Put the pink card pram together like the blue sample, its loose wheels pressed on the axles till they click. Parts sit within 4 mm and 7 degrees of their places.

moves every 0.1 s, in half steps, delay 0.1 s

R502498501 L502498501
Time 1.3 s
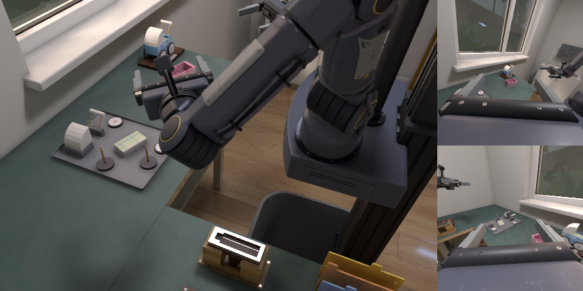C544 R522615505411507455454496589110e595536535 L473591399478507597596485523110e539533359

B500500503
B499500511
R502500499 B499500522
B498499533
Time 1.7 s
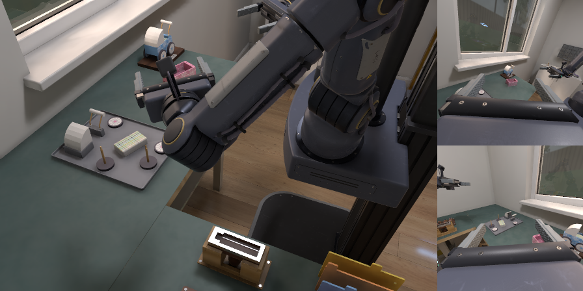C544 R521615504412507453453496588110e594535535 L474591397476507597596485525110e540533358

B497499544
B497499554
B496499563
L502500499 B496499570
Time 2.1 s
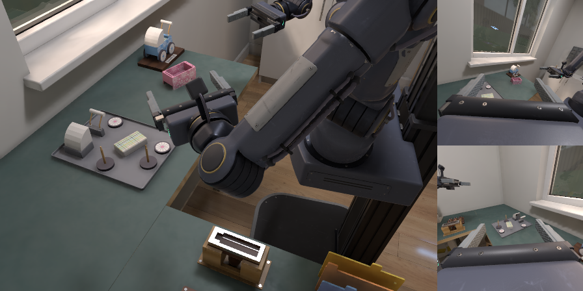C544 R512615491421507440439496579110e579536534 L483591378461507592591485540110e556533351

B495498575
B495498580
B495498581
B496499582
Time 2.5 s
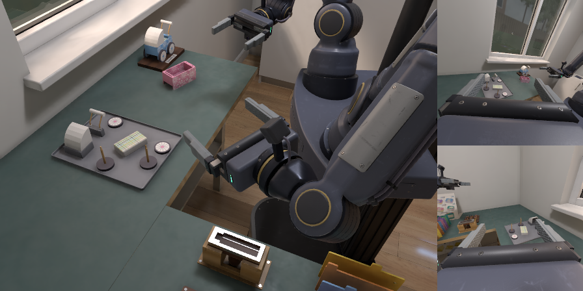C544 R505615474434507425425496566110e564536530 L499591357444507582581485557110e572533345

B496499582
B495498578
B495498572
B496499569
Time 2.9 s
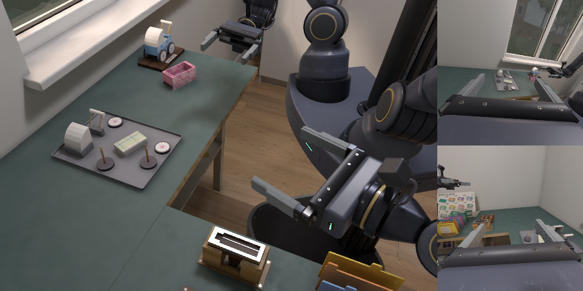C544 R501615452453507412412496547110e545536520 L521591337426507567566485574110e596533343

B497499561
B497499551
B497499542
B498499533
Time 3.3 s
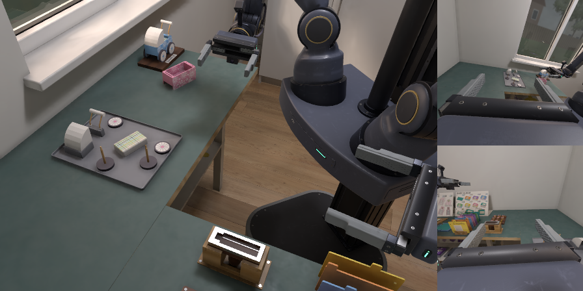C544 R501615436469507405405496531110e533536510 L541591327416507554552485584110e614533345

B499500521
hold
hold
hold
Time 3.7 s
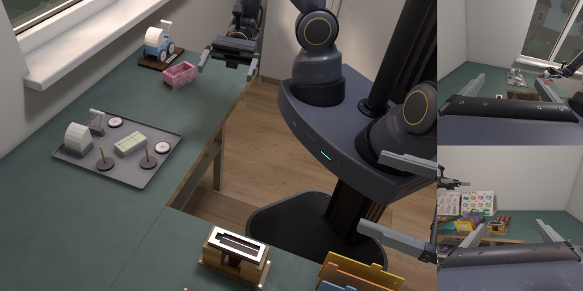C544 R501615431474507404404496526110e528536506 L547591324413507549548485586110e621533346

hold
hold
R490502499504504499460
R472506494509508496460
R449514488516514494460
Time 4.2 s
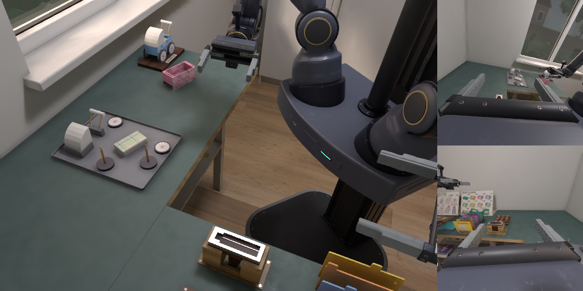C544 R501615431473508404404496527110e529535505 L547591324413507549548485586110e621533346

R430522485523518492460
R417524483528522489460
R410526481530524488460
R412530482529524485462
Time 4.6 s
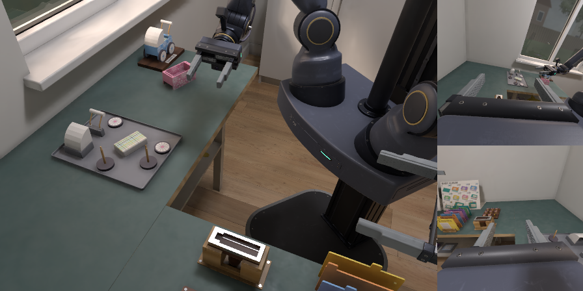C544 R487620428463524411408497538060e531533503 L547591324413507549548485586110e621533346

R413534484530526483500
R413536484530526483500
R415538485528524483500
R413540484526524480500
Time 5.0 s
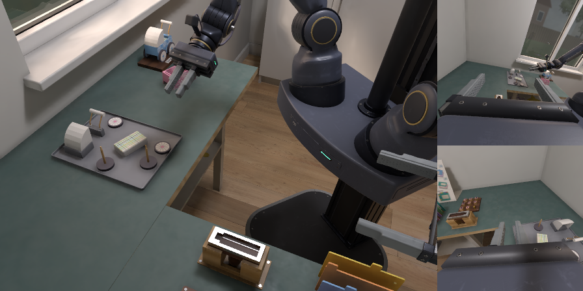C544 R468627425452547425415498553022e527534498 L547591324413507549548485586110e621533346

R414542487526526480500
R413544484526526480500
R415546485525524478500
R414548487523524477500
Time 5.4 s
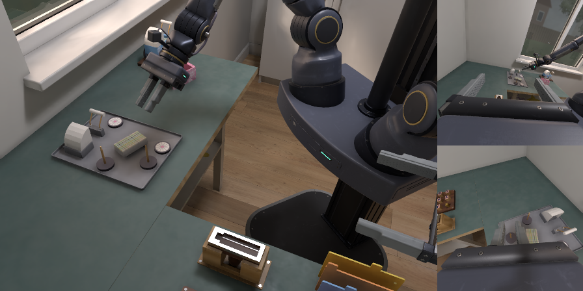C544 R447637420450568447427499568022e513541488 L547591324413507549548485586110e621533346

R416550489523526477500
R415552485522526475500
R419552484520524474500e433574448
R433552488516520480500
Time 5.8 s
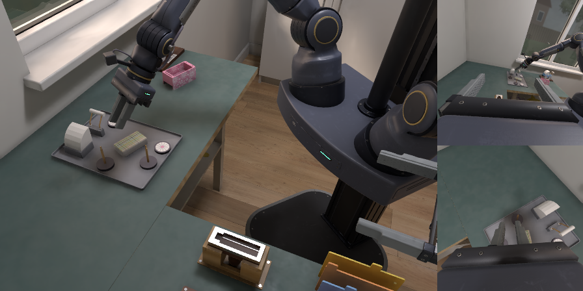C544 R432646418455582465438500579022e502551484 L547591324413507549548485586110e621533346

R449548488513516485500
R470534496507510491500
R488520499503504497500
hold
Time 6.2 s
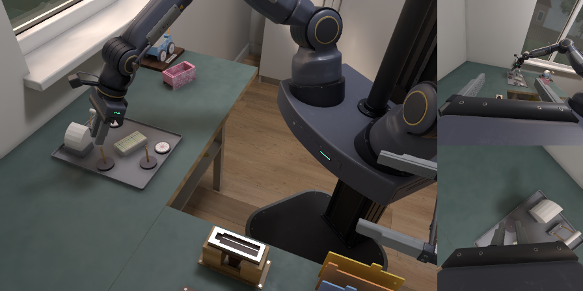C544 R420656416463590477448500585022e492563475 L547591324413507549548485586110e621533346

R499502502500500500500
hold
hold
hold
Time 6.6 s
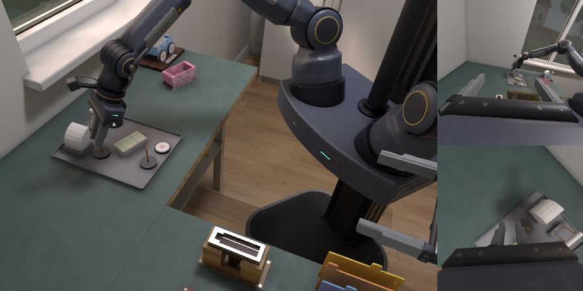C544 R420658416463590478448500586022e492565474 L547591324413507549548485586110e621533346

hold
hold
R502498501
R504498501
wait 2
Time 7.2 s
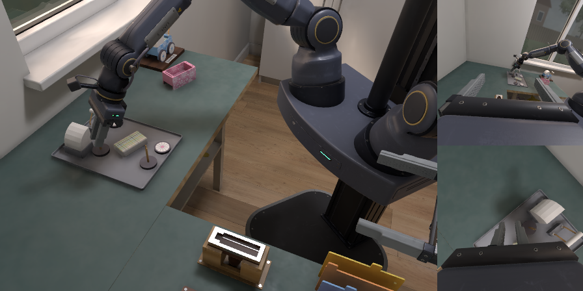C544 R420658416463590478448500586022e492564474 L547591324413507549548485586110e621533346

hold
R492492521500504500500
R484486541500508500500
R475486561500512500500
R472494571500514500500
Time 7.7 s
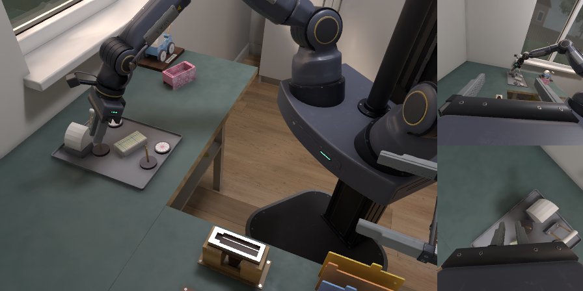C544 R418656419462590479451500587022e492564476 L547591324413507549548485586110e621533346

R480504550
R491510525500504500500
hold
R501504502
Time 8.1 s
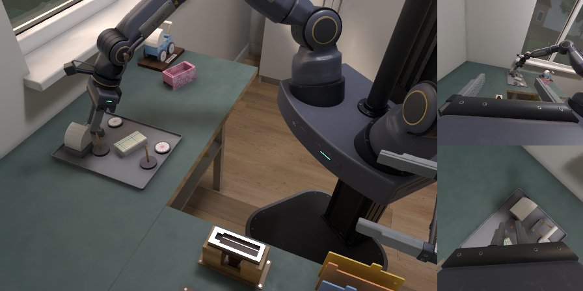C544 R414657430461590481456500590022e492564481 L547591324413507549548485586110e621533346

hold
hold
hold
R502506501
R499516502499500502500
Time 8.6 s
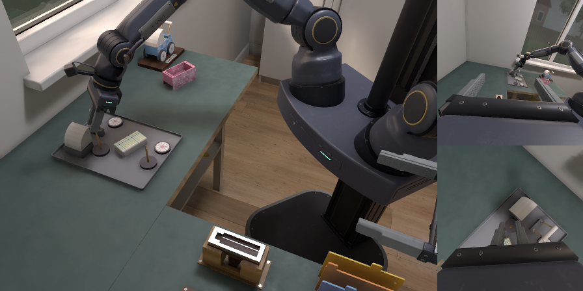C544 R414657430461590481457500590022e492565481 L547591324413507549548485586110e621533346

R499530502
R501540502
R501544502
R501544502
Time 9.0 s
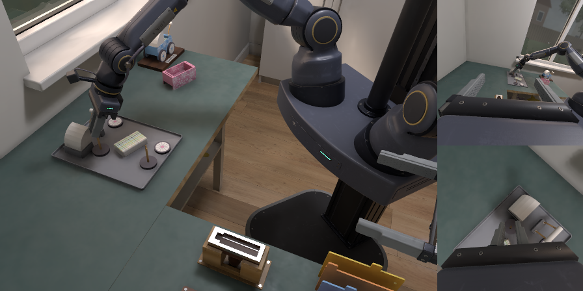C544 R414663430461590481457500590022e490567480 L547591324413507549548485586110e621533346

R500532500
R502522501
R502508501
R501504502
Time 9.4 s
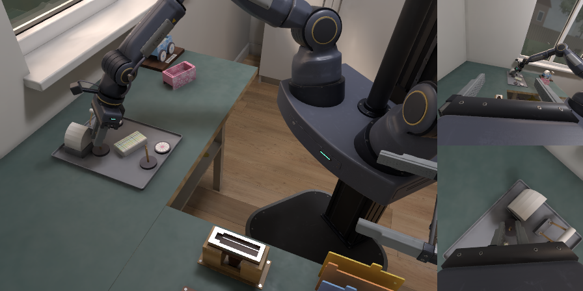C544 R414671430461590481457500590022e488572479 L547591324413507549548485586110e621533346

hold
R501498502500500500478
hold
hold
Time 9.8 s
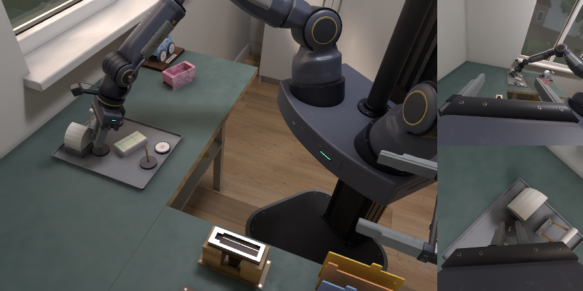C544 R414671430461590481457500590022e488572479 L547591324413507549548485586110e621533346

hold
hold
hold
hold
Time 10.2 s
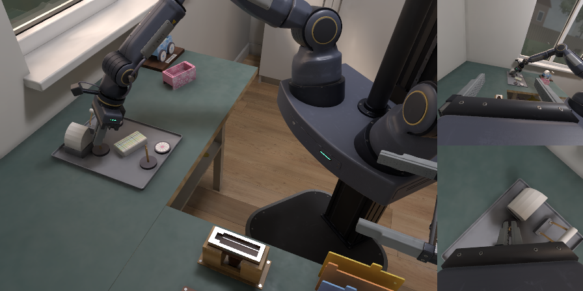C544 R414671430461590481457500590005e488572479 L547591324413507549548485586110e621533346

hold
R502494501
R502488501
R502478501
R500468500
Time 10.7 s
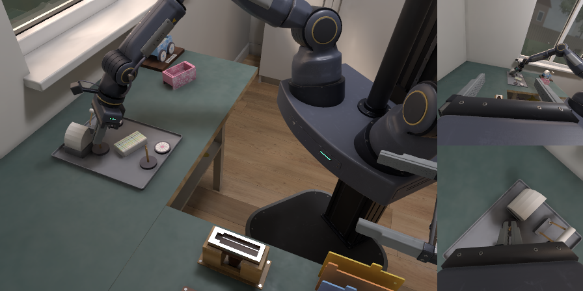C544 R414670430461590481457500590005e488571479 L547591324413507549548485586110e621533346

R500452500e512476503
R501438502e517468507
R507426512e522460517
R512420524
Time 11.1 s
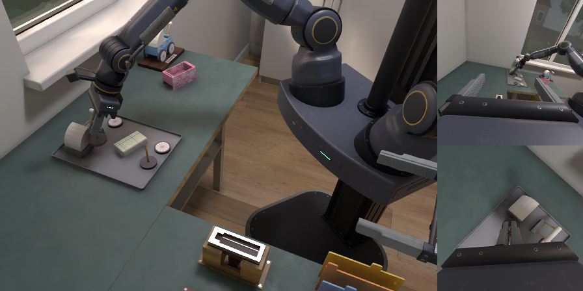C544 R414659430460590481457500590005e491566480 L547591324413507549548485586110e621533346

R520432549
R528450570
R535476591
R541498601
